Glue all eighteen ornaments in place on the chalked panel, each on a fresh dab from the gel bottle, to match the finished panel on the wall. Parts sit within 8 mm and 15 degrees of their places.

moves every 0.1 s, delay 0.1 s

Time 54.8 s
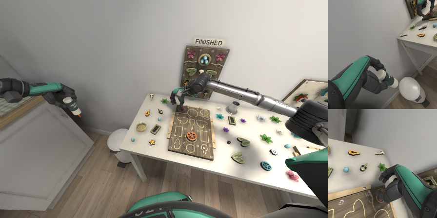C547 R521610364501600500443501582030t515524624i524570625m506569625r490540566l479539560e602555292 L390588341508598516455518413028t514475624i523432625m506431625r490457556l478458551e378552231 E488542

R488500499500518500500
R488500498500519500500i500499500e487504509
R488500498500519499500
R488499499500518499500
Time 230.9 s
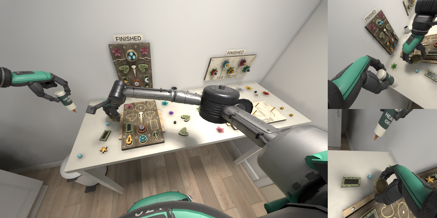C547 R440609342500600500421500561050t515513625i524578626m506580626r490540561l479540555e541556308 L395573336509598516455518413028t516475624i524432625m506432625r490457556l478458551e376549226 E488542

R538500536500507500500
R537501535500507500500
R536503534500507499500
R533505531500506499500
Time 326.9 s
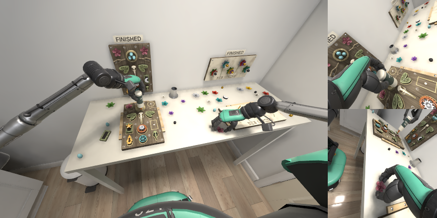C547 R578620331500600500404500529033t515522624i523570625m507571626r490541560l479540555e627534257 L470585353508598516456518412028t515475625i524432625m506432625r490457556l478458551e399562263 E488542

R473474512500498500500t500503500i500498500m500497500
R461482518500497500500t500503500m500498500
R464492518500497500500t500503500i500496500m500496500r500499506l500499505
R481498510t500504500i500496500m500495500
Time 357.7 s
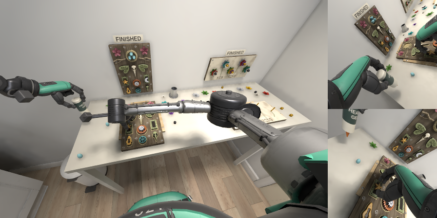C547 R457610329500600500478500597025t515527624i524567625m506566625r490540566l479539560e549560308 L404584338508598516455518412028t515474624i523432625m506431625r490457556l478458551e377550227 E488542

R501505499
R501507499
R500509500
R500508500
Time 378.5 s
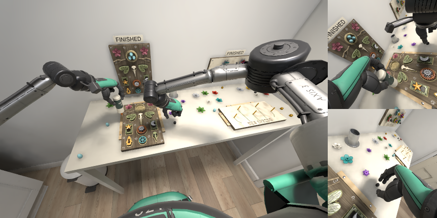C547 R514608344500600500587500550023t515528624i524566626m506566625r490540566l479539559e568529312 L449585346505599509454511412028t514475624i524432625m506431626r490457555l478458551e389559252 E488542

R552500517500484500500 L532508539
R552500517501484500500 L524512529
R552499517501484500500 L514515517
R552499516500484500500 L505514508
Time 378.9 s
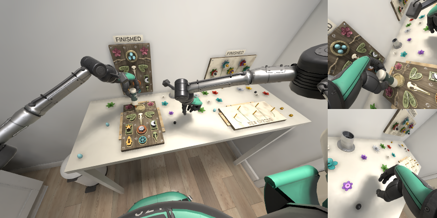C547 R537608351500600500571500570023t515528624i524566626m506566625r490540566l479539559e591527303 L462588362505599509454510412028t514475624i524432625m506431626r490457555l478458551e403561267 E488542

R551499516500484501500 L501511502
R551500517501483501500 L500506500
R551502517501483500500 L500501500
R550506516500484500500 L502493501
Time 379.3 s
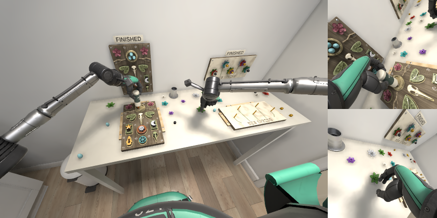C547 R560608359499600500552500586023t515528624i524566626m506566625r490540566l479539559e611530288 L463593365505599509454511412028t514475624i524432625m506431626r490457555l478458551e405562269 E488542

R545510515500485500500 L505489501e500493504
R532511511501489500500 L510493502
R519510506501493500500 L512501502
R508506502 L509505502
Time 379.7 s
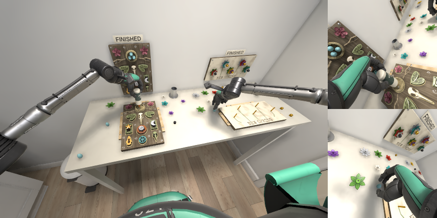C547 R578611366500600500532500595023t515528624i524566626m506566625r490540566l479539559e618533277 L466590365505599510454511412028t514475624i524432625m506431626r490457555l478458551e406561270 E488542

L504507501
L501505500
L499500499
R500499500 L498493501
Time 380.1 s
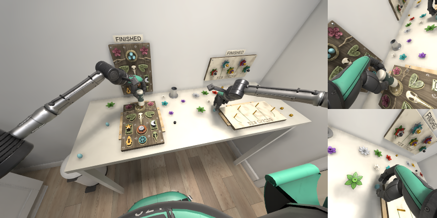C547 R581613366500600500530500596023t515528624i524566626m506566625r490540566l479539559e619534276 L468593366505599510454511412028t514475624i524432625m506431626r490457555l478458551e408562271 E488542

L497489503t502491498m500505498
L494494507
L491501510
L493505507
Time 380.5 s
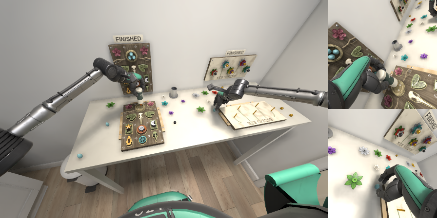C547 R581613366500600500530500595023t515528624i524566626m506566625r490540566l479539559e619534276 L467591367505599510454511412028t515475624i524432625m506432625r490457555l478458551e408560272 E488542

L497506503
L499505500
L500501499
L500494500
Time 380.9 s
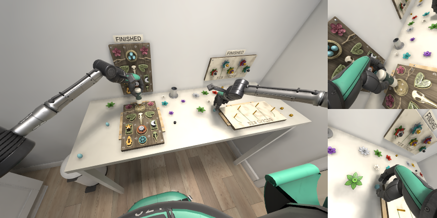C547 R581613366500600500530500595023t515528624i524566626m506566625r490540566l479539559e619534276 L465593369505599510454511412028t516475624i524432625m506432625r490457555l478458551e408561272 E488542

L500488500
L500485500
L500486500
L500491499
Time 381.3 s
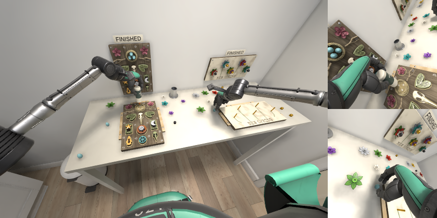C547 R581613366500600500530500595023t515528624i524566626m506566625r490540566l479539559e619534276 L465589369505599510454511412028t516475624i524432625m506432625r490457555l478458551e408559272 E488542

hold
L500499500
hold
hold
R500502500
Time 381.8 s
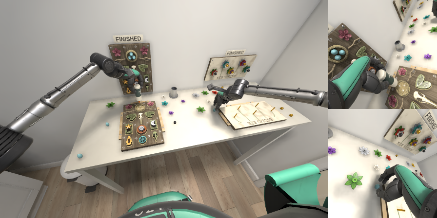C547 R581613366500600500530500595023t515528624i524566626m506566625r490540566l479539559e619534276 L465587369505599510454511412028t516475624i524432625m506432625r490457555l478458551e408559273 E488542

R501504501 Lt500491498m500503499
R501505501
R500505500
R500505500
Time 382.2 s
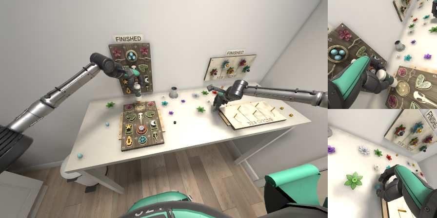C547 R581614367500600500530500595023t515528624i524566626m506566625r490540566l479539559e619534277 L465587369505599510454511412028t515475624i524432625m506432625r490457555l478458551e408559273 E488542

R500505500
R500505500
R500505499
R500505499
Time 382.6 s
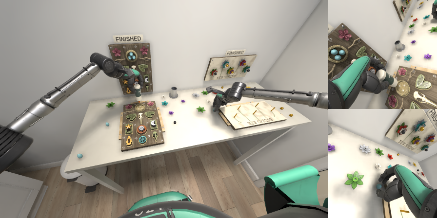C547 R581617367500600500530500595023t515528624i524566626m506566625r490540566l479539559e618534278 L465587369505599510454511412028t515475624i524432625m506432625r490457555l478458551e408559273 E488542

R500505500
R500505500
R500505500
R500505500
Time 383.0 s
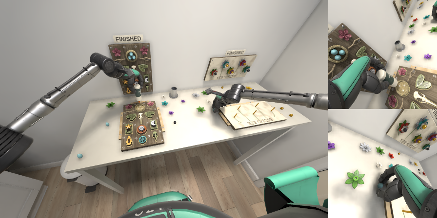C547 R581619367500600500530500595023t515528624i524566626m506566625r490540566l479539559e618535279 L465587369505599510454511412028t515475624i524432625m506432625r490457555l478458551e408559273 E488542

R500505500
R500505500e500504500
R500499499
hold
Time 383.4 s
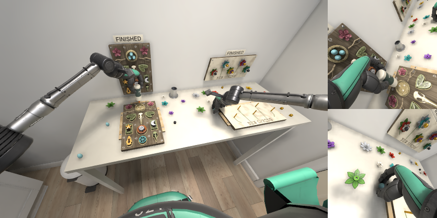C547 R581621367500600501530499595023t515527624i523565625m506566625r490540566l479539559e617535279 L465587369505599510454511412028t515475624i524432625m506432625r490457555l478458551e408559273 E488542

Ri500501500
hold
hold
hold
R500497500i500499500
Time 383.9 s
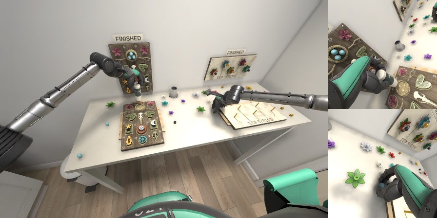C547 R581620367500600500530500595023t515527624i523566626m506566625r490540566l479539559e618535279 L465587369505599510454511412028t515475624i524432625m506432625r490457555l478458551e408559273 E488542

R500495500t500503500i500496500m500498500
Rt500505500i500494500m500496500
Rt500505500i500494500m500496500
Rt500505500i500494500m500496500
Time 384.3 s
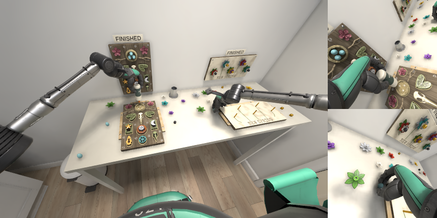C547 R581619367500600500530500595016t515531624i524562626m506563625r490540566l479539559e618535278 L465587369505599510454511412028t515475624i524432625m506432625r490457555l478458551e408559273 E488542

Rt500505500i500494500m500496500
Rt500505500i500494500m500496500
Rt500501499i500498499m500499500
Rt501505498i499498498m500499499r500501499l500500499
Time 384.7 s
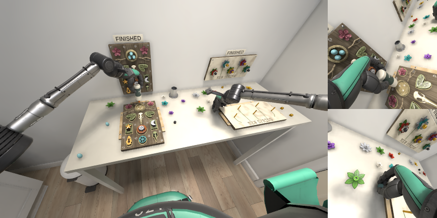C547 R581619367500600500530500595009t515534625i524556626m506560626r490540566l479539559e618535278 L465587369505599510454511412028t515475624i524432625m506432625r490457555l478458551e408559273 E488542

Rr500500497l500500498
Rt501506499i500497500m500497499l501500497
Ri500497500r500500497
hold
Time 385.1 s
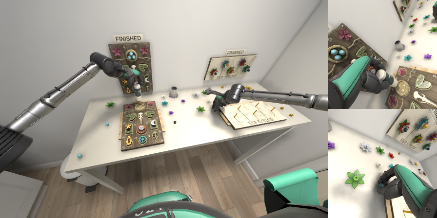C547 R581619367500600500530500595008t515535624i524556626m506560625r490540563l479539557e618535278 L465587369505599510454511412028t515475624i524432625m506432625r490457555l478458551e408559273 E488542

Rr500501498l500501499
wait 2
R500493500 L495498496
R498485500 L488496491
R488475499500498500500 L477495484
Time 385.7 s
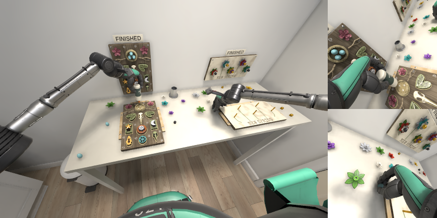C547 R581618367500600500530500595008t515535625i524556626m506560625r490541561l479540555e618535278 L464586369505599510454511412028t515475624i524432625m506432625r490457555l478458551e408559272 E488542

R476471499500496500500 L467494478
R462479499500495500500 L460495473
R451490499500494500500e485491523 L458497472
R447497499500493500500e481493526 L457499472
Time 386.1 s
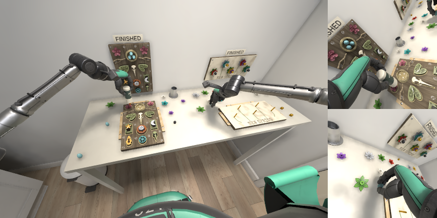C547 R568608366500600500524500597008t515535625i524556626m506560625r490541561l479540555e615532282 L449584358505599510454512412028t515475624i524432625m506432625r490457555l478458551e394559259 E488542

R447498500500493500500e478495527 L457499472
R447500499500493500500 L460498473
R448500499500493500500 L464500475
R448500499500493500500 L473500482
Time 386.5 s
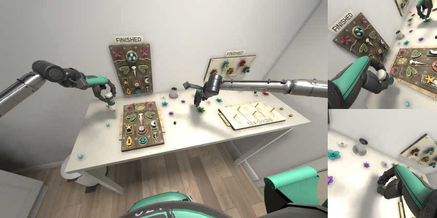C547 R548608366500600500515500599008t515535625i524556626m506560625r490541561l479540555e608532291 L433585348505599510454512412028t515475624i524432625m506432625r490457555l478458551e385558247 E488542

R447499500500493500500e469496525 L483500489
R448500500500493500500e467497524 L493500495
R448500500500493501500e467499521
R448499500500493501500e465501519
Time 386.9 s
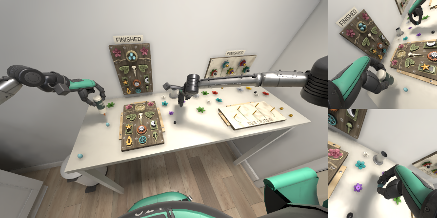C547 R524608366501600500504500600008t515535625i524556626m506560625r490541561l479540555e594530302 L425585342505599510454511412028t515475624i524432625m506432625r490457555l478458551e382556239 E488542

R447498499500493500500e463500517
R447500498500493500500e462502515
R447500499501493500500e460504513 Lt499491498
R447500500500493500500e460504510
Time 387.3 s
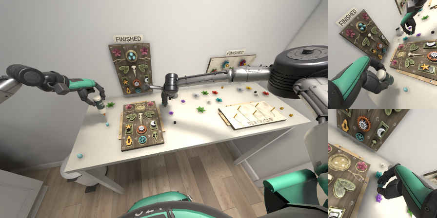C547 R501608365500600500493500600008t515535625i524556626m506560625r490541561l479540555e577531310 L425584342505599510454511412028t515475624i524432625m506432625r490457555l478458551e381556239 E488542

R448500500500493501500e458505508
R451502499501493501500e460506505 L500499500
R455504499501493501500e464507502
R467506499500495500500
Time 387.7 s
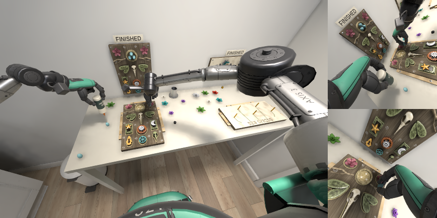C547 R478608365500600500483500599008t515535625i524556626m506560625r490541561l479540555e559533313 L425584342505599510454511412028t514474624i524432625m506431625r490457555l478458551e382556239 E488542

R481506500500497500500 Lt502492498m500504499
R493504500
hold
hold
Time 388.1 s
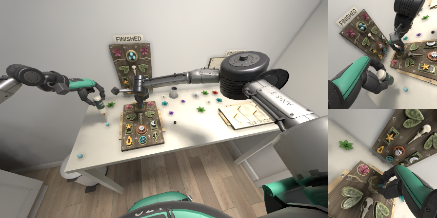C547 R468611365501600499478501597008t515535625i524556626m506560625r490541561l479540555e551536313 L425584342505599510454511412028t515475624i524432625m506431625r490457555l478458551e382556239 E488542

hold
hold
hold
R499501501
R499503501
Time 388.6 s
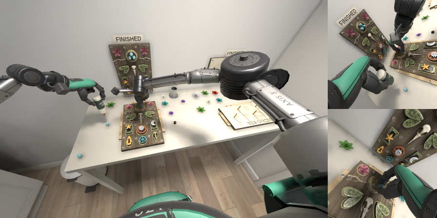C547 R468611365500600500478500597008t515535625i524556626m506560625r490541561l479540555e551536313 L425584342505599510454511412028t515475624i524432625m506432625r490457555l478458551e382556239 E488542

R499504500
R500504500
R501504500
R501505500
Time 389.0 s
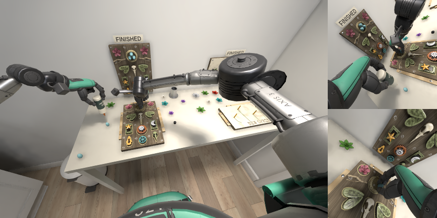C547 R468612365500600500478500597008t515535625i524556626m506560625r490541561l479540555e550537313 L425584342505599510454511412028t515475624i524432625m506432625r490457555l478458551e382556239 E488542

R501505500
R500499500
hold
R500500501
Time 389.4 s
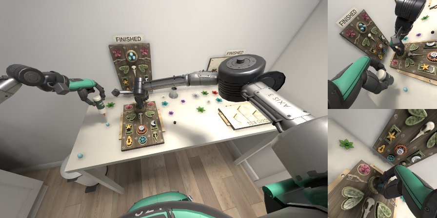C547 R468613365500600500478500597008t515535625i524556626m506560625r490541561l479540555e550537313 L425584342505599510454511412028t515475624i524432625m506432625r490457555l478458551e381556240 E488542

hold
hold
hold
Rt500502499i500499499m500498499
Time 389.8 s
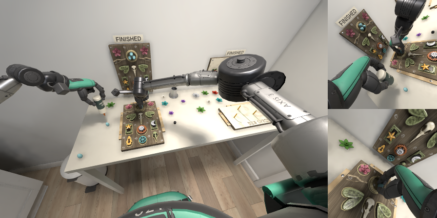C547 R468613365500600500478500597008t515535625i524556626m506560625r490541561l479540555e550537313 L425584342505599510454511412028t515475624i524432625m506432625r490457555l478458551e382556239 E488542

Rt499500500i500499500m500499500
Rt500499500i500501500m500501500
Rt500498500i500502500m500502500
Rt500498500i500503500m500503500
